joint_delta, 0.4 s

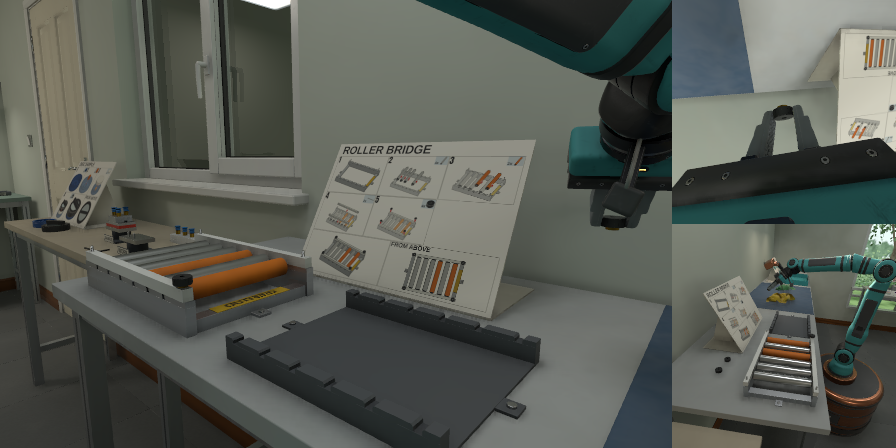R joints 39 -11 111 38 47 -56, 599 -308 172, 72 -1 -69, 2 100 0, 25. Camera 14 -207 248, 91 39 -16, 39 -92 -1

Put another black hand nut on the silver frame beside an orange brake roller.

R562421506498600491475
